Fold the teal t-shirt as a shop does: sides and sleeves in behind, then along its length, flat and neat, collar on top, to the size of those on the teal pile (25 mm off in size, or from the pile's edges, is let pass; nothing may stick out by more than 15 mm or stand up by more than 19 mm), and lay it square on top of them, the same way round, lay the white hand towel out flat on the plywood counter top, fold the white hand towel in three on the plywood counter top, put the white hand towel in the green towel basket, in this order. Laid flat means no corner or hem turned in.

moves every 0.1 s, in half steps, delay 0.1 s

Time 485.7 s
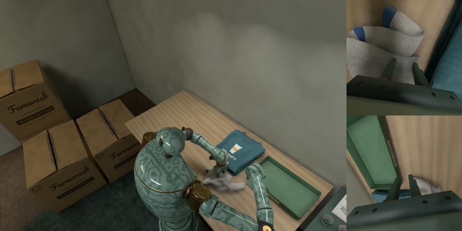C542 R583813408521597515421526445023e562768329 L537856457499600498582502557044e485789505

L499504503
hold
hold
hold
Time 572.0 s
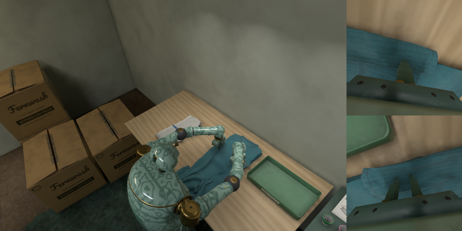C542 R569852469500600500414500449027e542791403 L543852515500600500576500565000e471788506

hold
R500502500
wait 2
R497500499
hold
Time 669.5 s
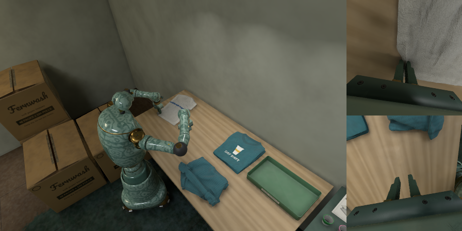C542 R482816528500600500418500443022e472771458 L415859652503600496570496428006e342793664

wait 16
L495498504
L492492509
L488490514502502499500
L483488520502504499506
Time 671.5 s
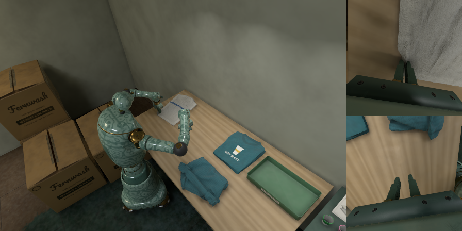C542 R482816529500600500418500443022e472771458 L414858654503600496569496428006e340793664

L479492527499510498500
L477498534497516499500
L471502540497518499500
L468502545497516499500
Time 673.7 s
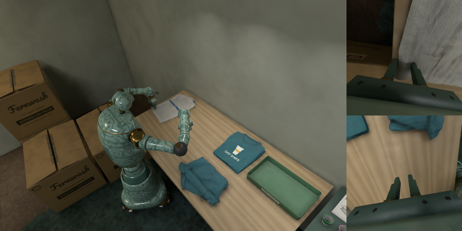C542 R482816529500600500418500443022e472771458 L399857675504600493550492414036e326791665

L496458499
L496450499
L497468499
hold
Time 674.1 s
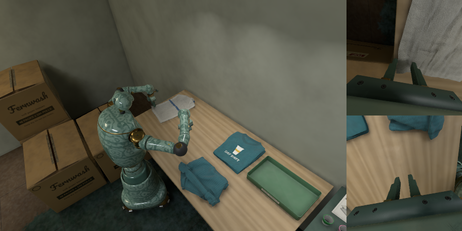C542 R482816528500600500418500443022e472771458 L398849675505600493550492414036e325788666

hold
hold
R496500499500500500508 L498494492500494500494
R492502500 L498490486500486500500
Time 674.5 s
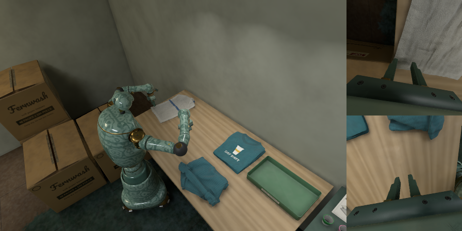C542 R482816529500600500418500443024e472771458 L398848675504600493550492414035e325788666

R492502500 L497490482500480500500
R490502501 L496488480501478502500
R488502502 L495486478501478502500e494484502
R488504502 L495486476501476502500
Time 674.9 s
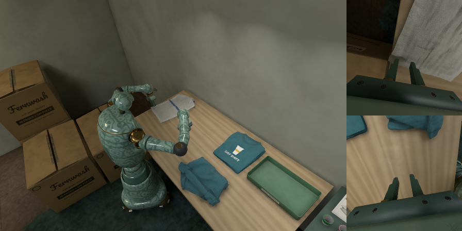C542 R480816529500600500418500443030e472771458 L398846671505600494563492423030e323785666

R487504500 L497484476501472502500
R485504500 L496484474501472502500
R486504502 L496484472501470502500
R486504502 L495482470501468502500
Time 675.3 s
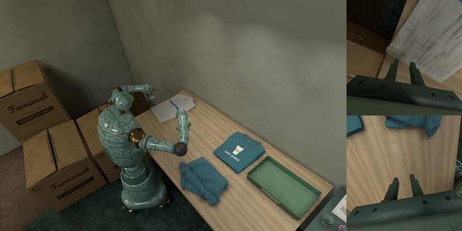C542 R477817529500600500418500443030e472772458 L397843665505600495578493437030e322783666

R484504503 L494482468501468502500
R484504503 L496482466501466502500
R484504503 L496480468501464502500
R484504501 L494480468501464502500
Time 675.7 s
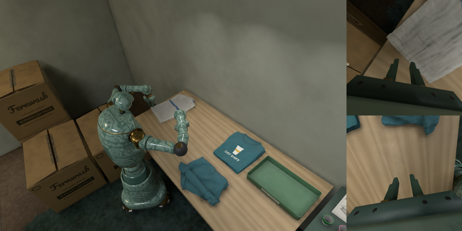C542 R474819530500600500418500443030e472772459 L396839658505600497591495460030e321781666

R482504502 L494480466501464502500
R482504503 L496480466499464503500
R484506503 L496480466499464503500
R484506503 L494480468501464502500
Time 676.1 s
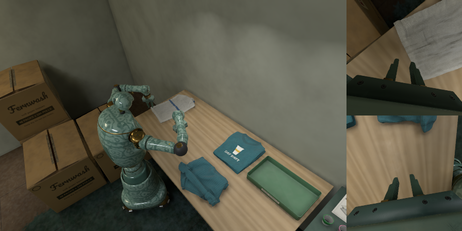C542 R470820531500600500418500443030e472772459 L395835651504600498599496486030e322779666

R484504503 L496480466501464502500
R484504501 L496480466501466502500
R484504501 L495482470501468502500
R484504503 L495482470499468503500
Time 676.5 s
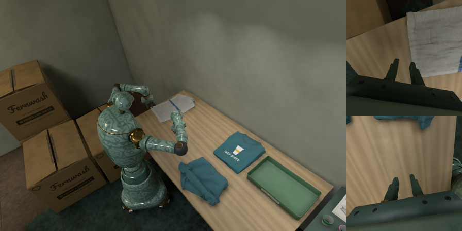C542 R467821531500600500418500443030e473772460 L394830644503600500599497513030e324776667

R484504503 L496482472499468503500
R486504502 L496484472501470502500
R488504502 L496484474501472502500
R488504502 L497486476501474502500
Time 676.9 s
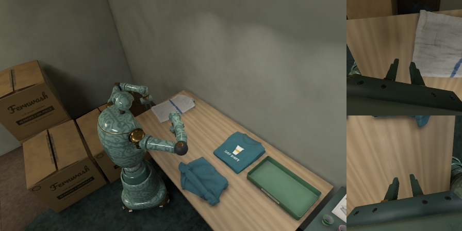C542 R464822532500600500418500443030e473773461 L393827637502600500593498536030e326773667

R488502502 L497486478501476502500
R490502501 L496488480501480502500
R492502500 L497490482501482502500
R492502500 L497490484500484500500
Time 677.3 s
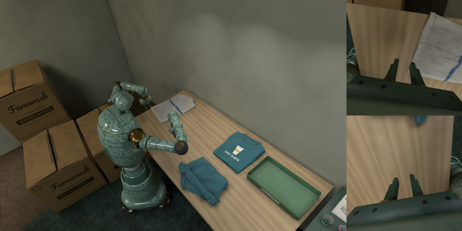C542 R462823532500600500418500443030e473773461 L392824633500600501586499552030e329771667

L497494490498490501500
hold
L500500500500500500500
hold
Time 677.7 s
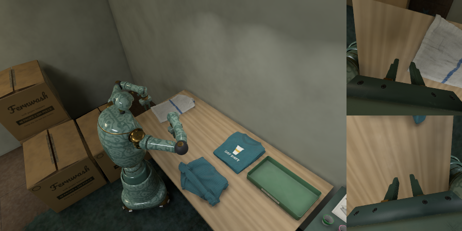C542 R461823532500600500418500443030e473773462 L392823631500600500582500557030e329770667

hold
B500497500
B499493500
B498488500
B497483500
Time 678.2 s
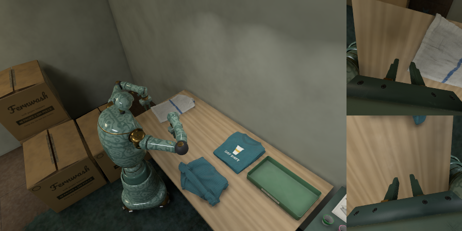C542 R462823531500600500418500443030e475773459 L393823630500600500582500557030e330770664

B496478500
B495474500
L499498498 B495470500
B494466499
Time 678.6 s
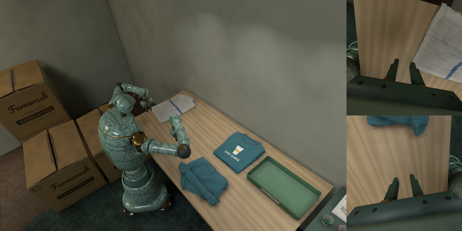C542 R466823521500600500418500443030e479773449 L397823620500600500582500557030e335770654

B493462499
B493458500
B493455500
B492452500
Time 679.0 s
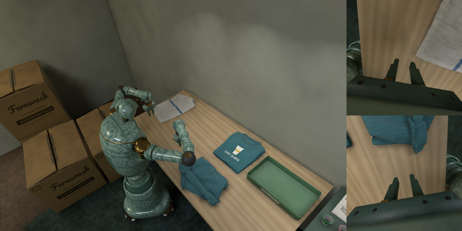C542 R474823505500600500418500443030e487773432 L405823604500600500582500557030e343770637

B491449499
B490447499
B490446500
B491444500
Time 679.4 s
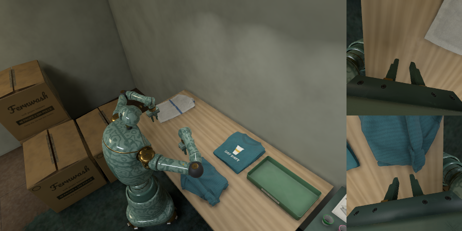C542 R484823484500600500417500444030e497773410 L415823583500600500582500557030e353770616

B491443500
B490443499
B490443499
B490443500
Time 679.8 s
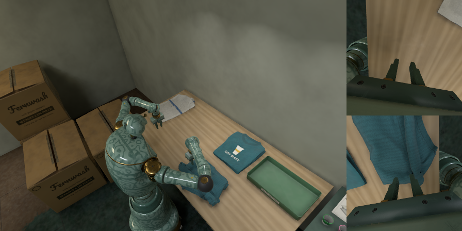C542 R495823460500600500417500444030e508773386 L426823559500600500583500556030e365770592

B490444500
B490444499
B491446499
B491449500
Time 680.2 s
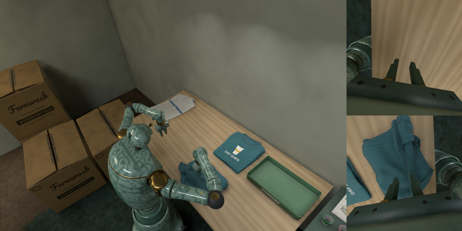C542 R505823437500600500417500444030e518773363 L437823536500600500583500556030e375770570

B491451500
B492454500
B493457499
B493460499
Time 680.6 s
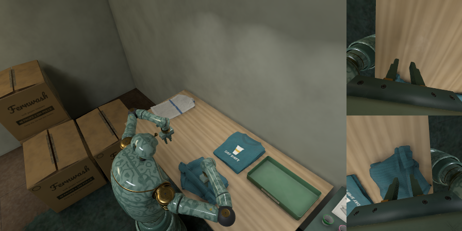C542 R514823417500600500417500444030e527773344 L446823516500600500583500556030e384770551

B494464500
B495468500
B495471500
B496476500
